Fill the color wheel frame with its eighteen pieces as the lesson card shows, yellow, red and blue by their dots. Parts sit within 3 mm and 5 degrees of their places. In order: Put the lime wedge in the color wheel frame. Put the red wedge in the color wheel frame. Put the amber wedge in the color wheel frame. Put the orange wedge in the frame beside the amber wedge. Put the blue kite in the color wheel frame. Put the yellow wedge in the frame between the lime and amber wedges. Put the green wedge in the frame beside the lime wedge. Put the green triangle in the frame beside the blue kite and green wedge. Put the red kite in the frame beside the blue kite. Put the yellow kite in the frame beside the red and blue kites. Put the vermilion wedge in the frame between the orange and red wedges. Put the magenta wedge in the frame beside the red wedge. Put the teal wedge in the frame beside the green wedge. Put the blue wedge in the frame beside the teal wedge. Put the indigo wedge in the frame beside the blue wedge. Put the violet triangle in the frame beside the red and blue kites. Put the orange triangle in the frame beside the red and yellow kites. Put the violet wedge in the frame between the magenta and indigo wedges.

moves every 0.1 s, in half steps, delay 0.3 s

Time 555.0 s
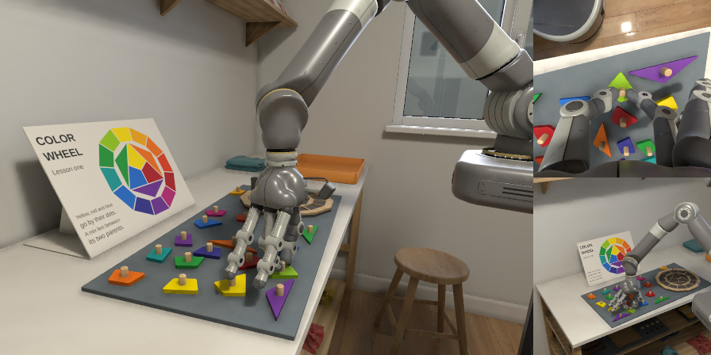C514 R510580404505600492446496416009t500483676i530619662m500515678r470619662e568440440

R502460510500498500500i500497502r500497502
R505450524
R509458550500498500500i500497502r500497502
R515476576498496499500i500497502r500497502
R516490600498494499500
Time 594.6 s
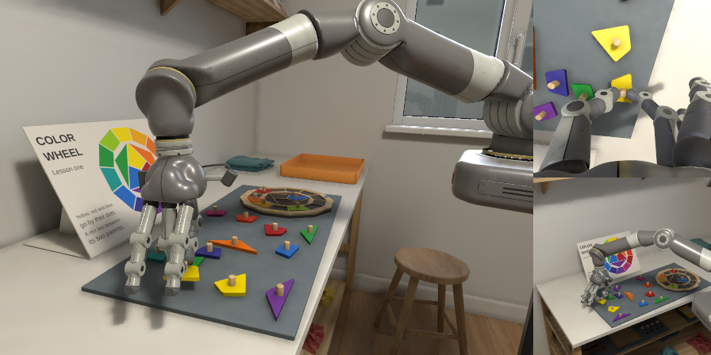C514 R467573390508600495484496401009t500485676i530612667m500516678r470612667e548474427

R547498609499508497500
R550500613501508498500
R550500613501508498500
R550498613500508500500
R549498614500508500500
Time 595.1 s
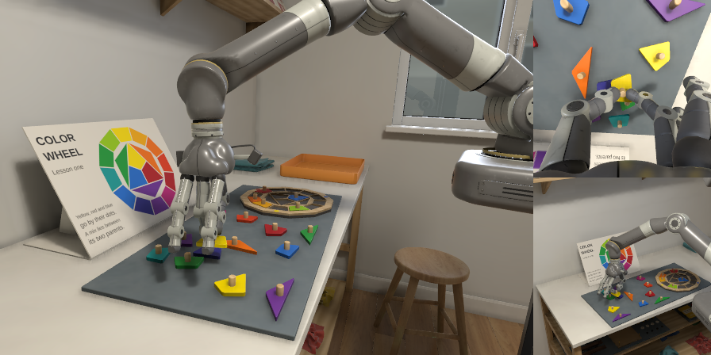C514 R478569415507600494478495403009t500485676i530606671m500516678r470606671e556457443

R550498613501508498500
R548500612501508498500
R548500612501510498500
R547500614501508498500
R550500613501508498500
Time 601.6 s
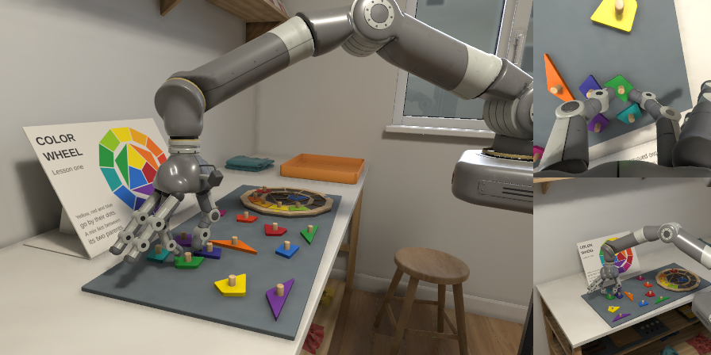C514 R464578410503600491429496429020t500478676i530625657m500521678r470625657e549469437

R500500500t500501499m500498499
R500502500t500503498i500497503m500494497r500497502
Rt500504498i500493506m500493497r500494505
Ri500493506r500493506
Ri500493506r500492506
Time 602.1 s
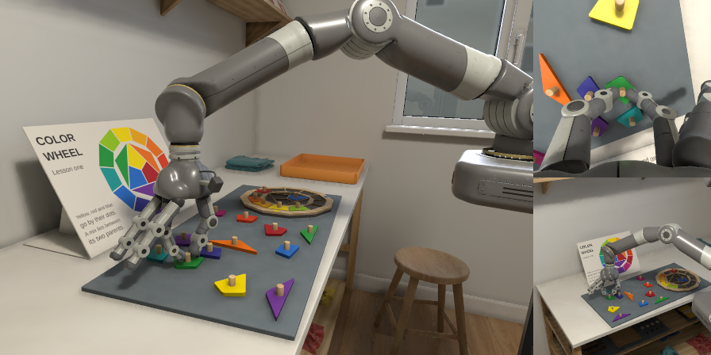C514 R464580410503600491429496429010t500484677i530625657m500516679r470625657e549470437

R500498500i500492506r500492506
R500484500i500494504r500492505
R501468503i500498502r500492505
R510454513500508500500i500497502r500494504
R520450526500518500500
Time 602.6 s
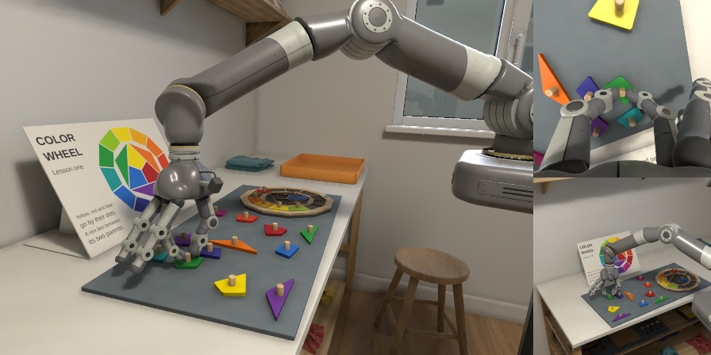C514 R464580410503600491429496429009t500484676i530616665m500515678r470614665e549470437

R539464547500534500500
R557482565500550500500
R567492583500564500500i500498501r500499501
R576496591498570499500
R579500595499572497500
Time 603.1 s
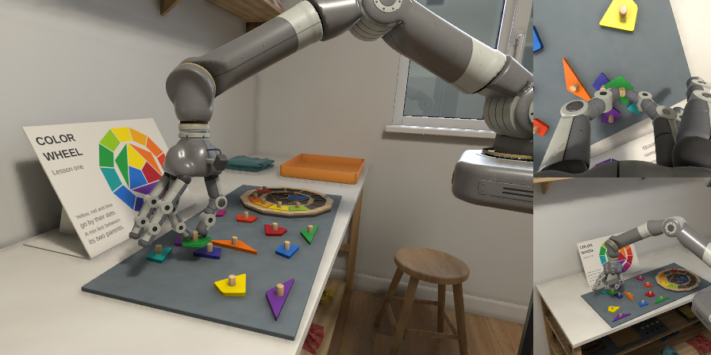C514 R468570416501600491420495441009t500484676i530610669m500515678r470606670e555458440

R580500597501574498500i500497501
R579498595501572498500r500501499
R579498595501572498500
R579500596501572498500
R579500596500572500500r500499500
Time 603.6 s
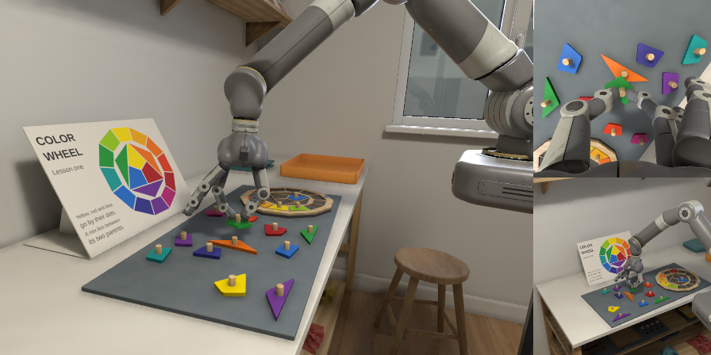C514 R489569441495600492400495504009t500484676i530607670m500515678r470606671e570439448

R579500595500572500500
R579500595501572498500
R577500594501572498500
R578500592501572498500
R575500590501570498500e516490503
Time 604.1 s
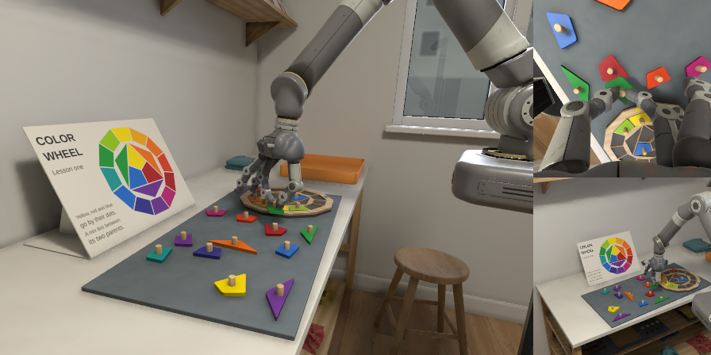C514 R511569468490599497427495568009t500484676i530605671m500515678r470605671e583428452

R570500586500566500500e511494505
R557504570500552500500
R543510551501538498500
R522520529501522498500
R509528510501508498500
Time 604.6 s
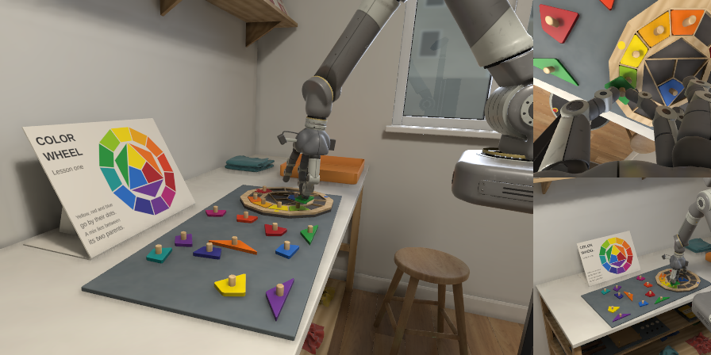C514 R532569494490599503488496599009t500484676i530605671m500515678r470605671e589424454

R503524503
R500518500
R500510500502500501500
hold
hold
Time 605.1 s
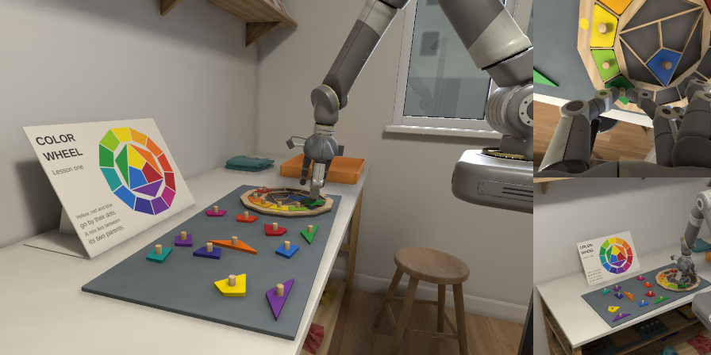C514 R538574501492600504507496600009t500484676i530605671m500515678r470605671e587427457

hold
hold
R499500497500498500500
R499502497
R500504500
R500506500
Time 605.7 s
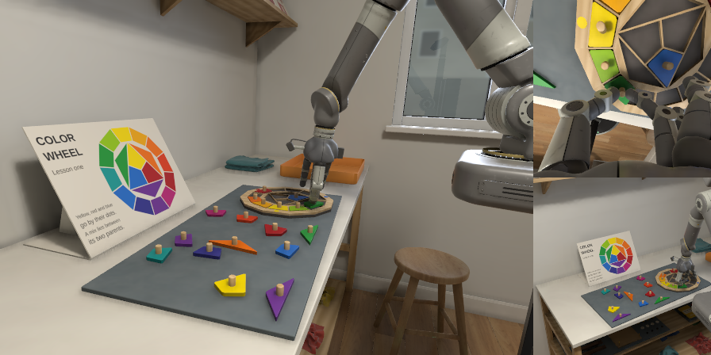C514 R538576501492600505508495600009t500484676i530605671m500515678r470605671e586427457

R500508500
R500508500
R500508500
hold
hold
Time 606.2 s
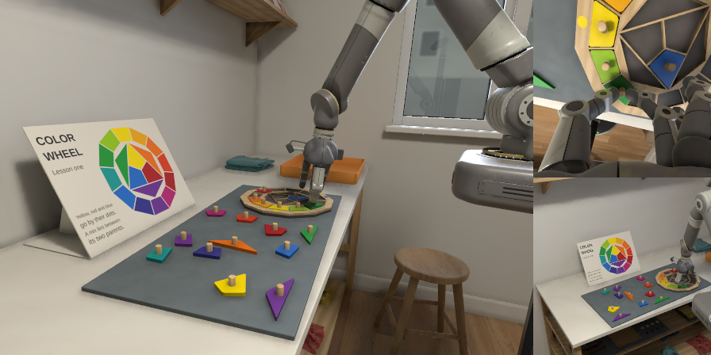C514 R538577501492600505507495600009t500484676i530605671m500515678r470605671e585428458

Rt500503499m500495498
R502498501t500501500m500498500
R502496501t500499500m500501500
R500494500t500498500m500502500
R500478500t500496500m500503500
R499462497t500495500m500504500
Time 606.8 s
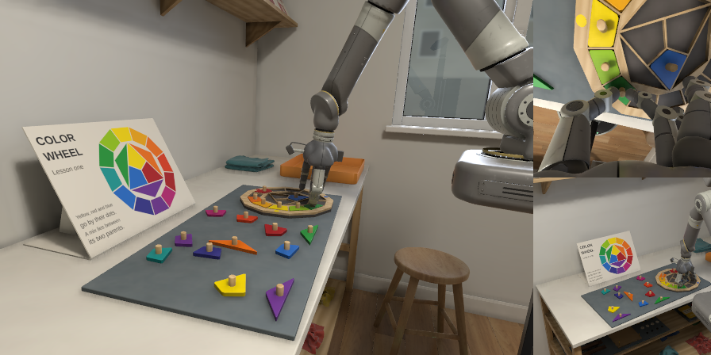C514 R538578501492600505507495600009t500483676i530605671m500516678r470605671e585428458

R498462484500502500500t500490500i500509494m500509500r500509494
R494470467500504500500i500512492r500513491
R488484441500506500500i500512492r500515490
R486494416501510498500i500509494r500511492
R484500395501512498500i500507495r500506495
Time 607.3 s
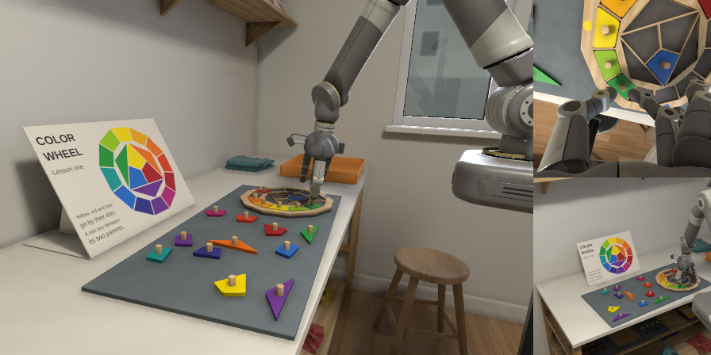C514 R538571500491599505507495600021t500478676i530607669m500521678r470607670e589425455

R479500385500512500500i500505496r500503497
R482502384498512499500i500503497
R483506391498512499500i500502498
R486516411500510500500
R489524434500508500500
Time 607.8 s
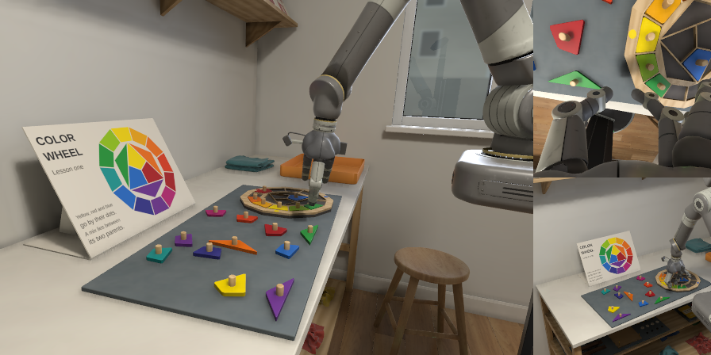C514 R534569475492599506517495598032t500472676i530622659m500526678r470623658e591422440

R494522463
R497516486
R500510496
hold
hold
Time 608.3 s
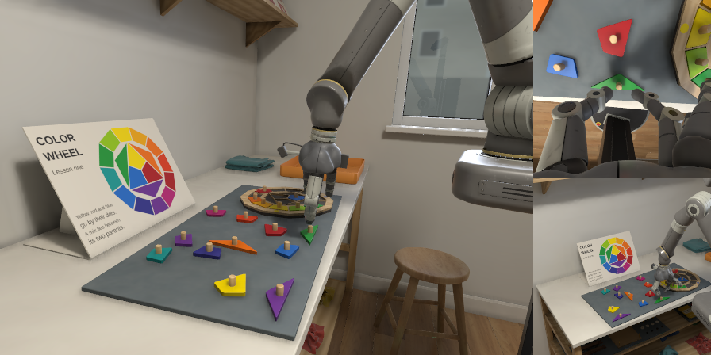C514 R531573454493600507526495597032t500472676i530624657m500526678r470624657e589424427

hold
R499508502t500506500m500494500
R499518502
R500522500t500506500m500494500
R502522501t500506500m500494500
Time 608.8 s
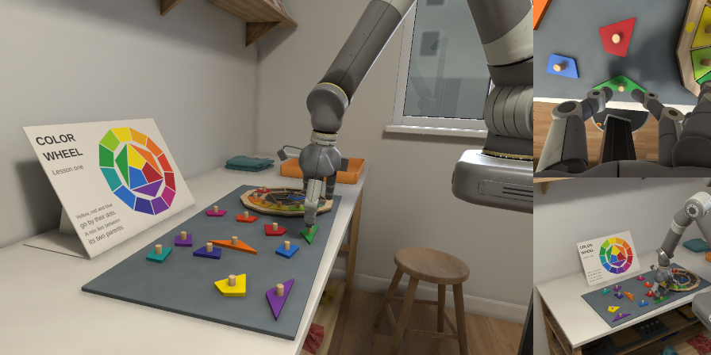C514 R530575453493600507525495597032t500472676i530624657m500526678r470624657e588425428

R500516500t500506500m500494500
R500508500t500506500m500494500
Rt500506500m500494500
Rt500501499m500498499
Rt500503498i500498502m500494497r500498502
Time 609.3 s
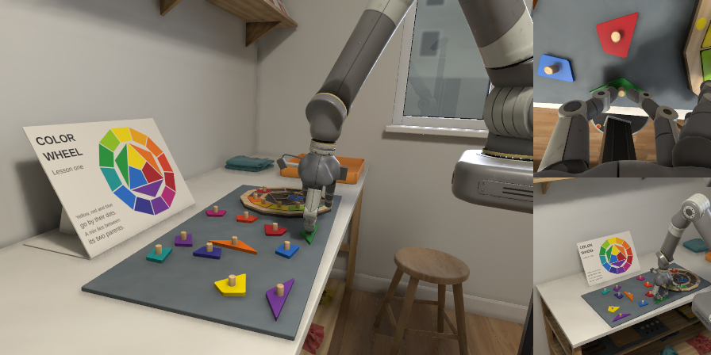C514 R530580453493600507525495597013t500481676i530624657m500517679r470624657e584428428

Rt500504498i500494505m500493497r500494505
Ri500493506r500493506
Ri500492506r500492506
R500498500i500492506r500492506
R500486500i500492506r500492506
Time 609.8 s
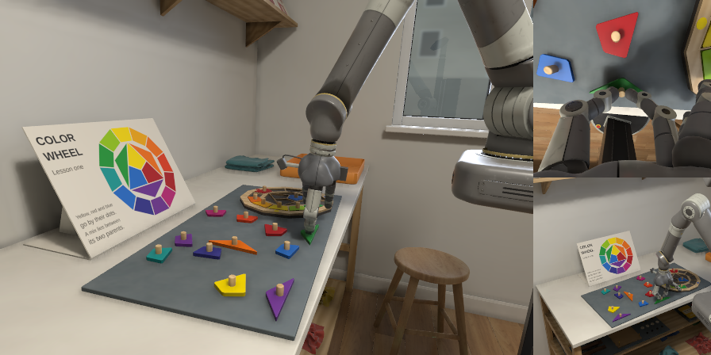C514 R531580453493600507525495597009t500482676i530621660m500515678r470621660e584428428

R499470502i500492505r500492505
R501456507500492500500
R501450513500482500500i500496502r500496503
R499464528500466500500
R499484539500450500500
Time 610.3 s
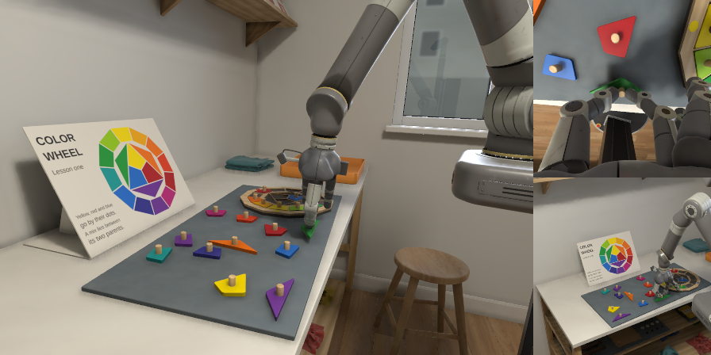C514 R530576453493600506524496597009t500483676i530608669m500515678r470608669e586426428

R499494548500440500500
R500498552498432499500i500499501r500501499
R499500554498430499500
R498500556500430500500
R500500556500428500500r500499500
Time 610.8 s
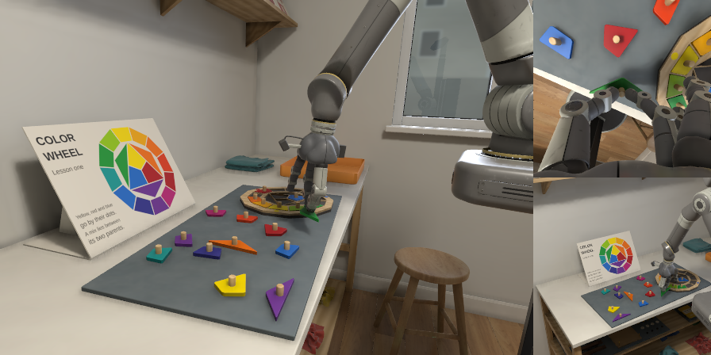C514 R530569463490599503480495598009t500483676i530606670m500515678r470606671e593421438

R501498555500428500500
R499500554500430500500
R497500553500430500500
R499500554500430500500
R498500556500430500500
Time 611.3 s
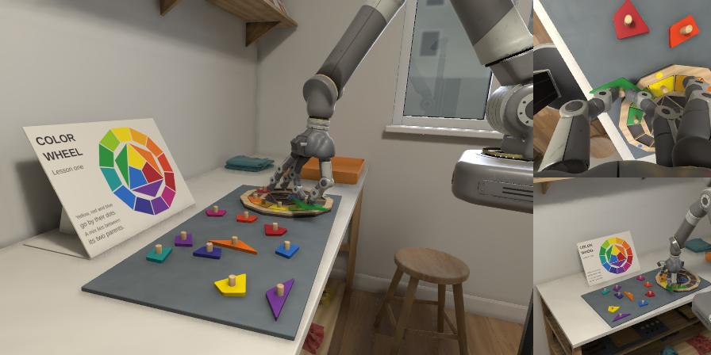C514 R530569478491600496422496562009t500483676i530605671m500515678r470606671e593423455

R499500554500430500500
R499500554500428500500
R499500554500428500500
R499500554500430500500
R498500551500432500500
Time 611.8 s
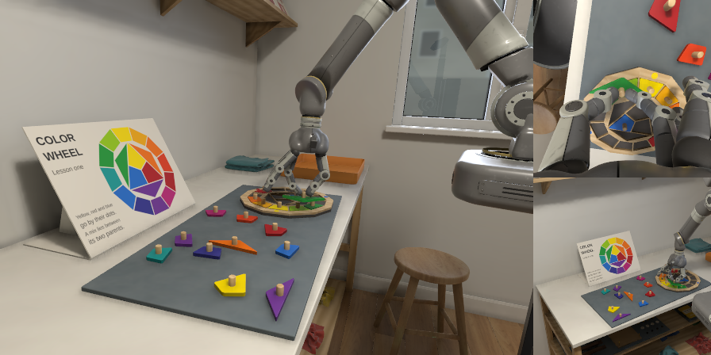C514 R529569493496600491400496498009t500483676i530605671m500515678r470606671e592426469

R498500547500436500500
R499504539500448500500
R500512530500462500500
R499520517502478501500
R499526506502492501500
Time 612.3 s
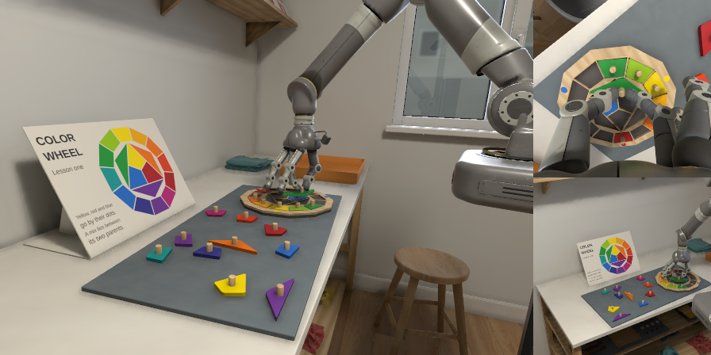C514 R529569507502600490422496438009t500483676i530605671m500515678r470606671e593432482

R500522500
R500518500
R500510500500500500500
hold
hold
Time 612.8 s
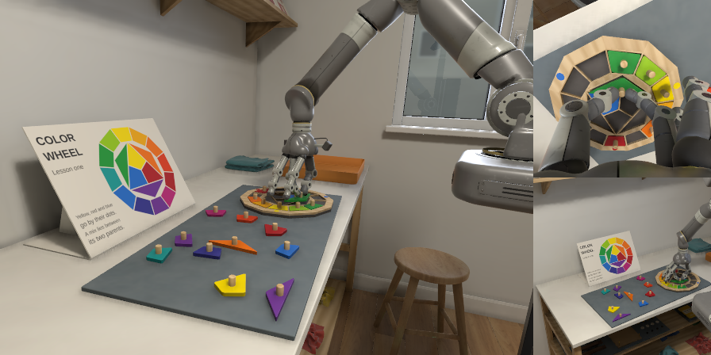C514 R529575510503600491432496427009t500483676i530605671m500515678r470606671e591436486

R500500500500498500500
hold
R500502500500498500500
R500504500
R500506500
R500506500
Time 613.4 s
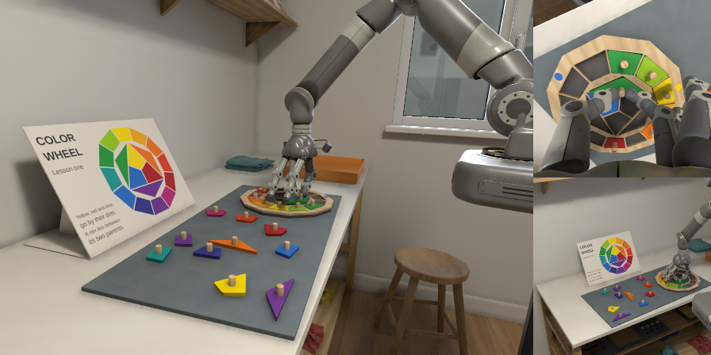C514 R529576510504600491433496426009t500483676i530605671m500515678r470606671e590437487

R500508500
R500508500
hold
hold
hold
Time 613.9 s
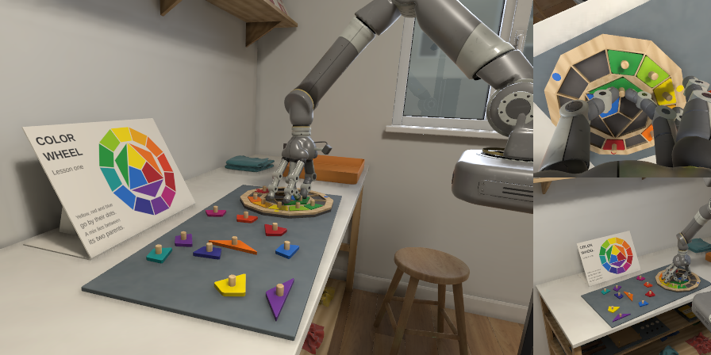C514 R529577510504600491433496426009t500483676i530605671m500515678r470606671e589438487

Rt500502499m500497499
R500498500t500501500m500499500
R502496501t500498500m500502500
R502492501t500497500m500503500
R500478500t500496500m500504500
R499464497t500492500i500505497m500508500r500505497
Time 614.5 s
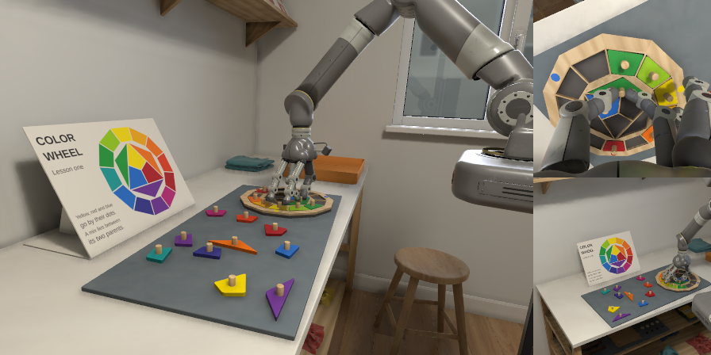C514 R529578510504600491433496426010t500482676i530605671m500515678r470606671e589438488

R495464485t500491500i500512492m500509500r500512492
R488470471i500515490r500513491
R478484445500502500500i500512491r500512491
R470494422i500508494r500508494
R464500406500502500500i500505496r500505496
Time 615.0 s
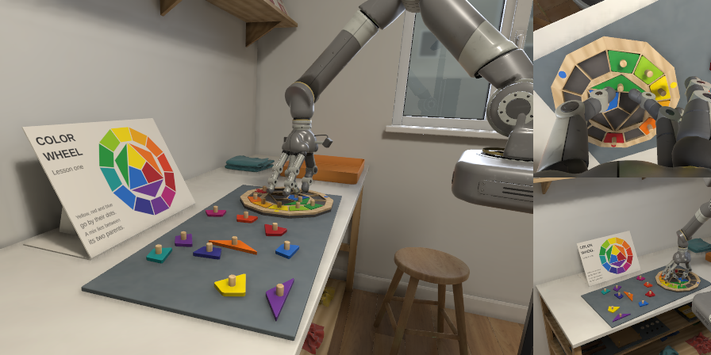C514 R529571509503600491433496426025t500475676i530610668m500523678r470611668e592435485

R459500398500502500500
R460500394500502500500r500501499
R458500393500502500500
R460502396500502500500r500501499
R462506401498502499500
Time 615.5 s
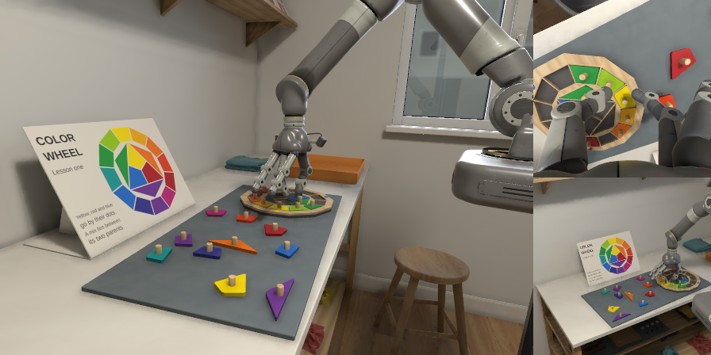C514 R520569487503600491432496427033t500471676i530624658m500527679r470623658e587432475

R469514419
R479522443499502502500
R487522469
R495518487
hold
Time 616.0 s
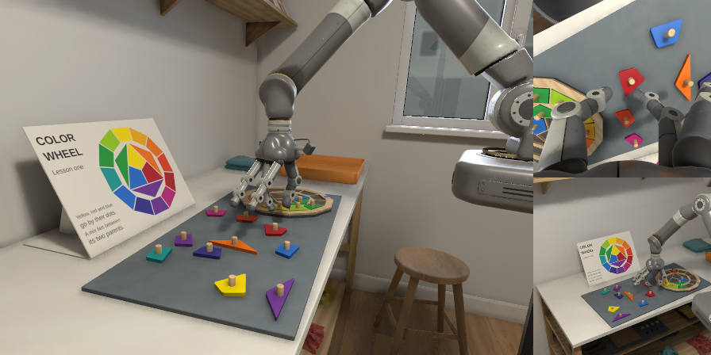C514 R510571460504600491430496429033t500471676i530624657m500527679r470625657e579434465

hold
hold
hold
R502510501t500505500m500495500
R502520501m500494500
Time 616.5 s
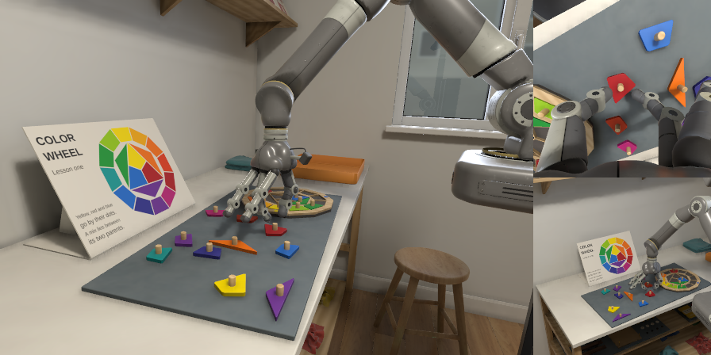C514 R508575456503600491429496429033t500471676i530624657m500527679r470625657e576436463

R500522500t500505500m500494500
R500520500t500505500m500494500
R502516501t500505500m500494500
R500510500t500505500m500494500
Rt500505500m500494500
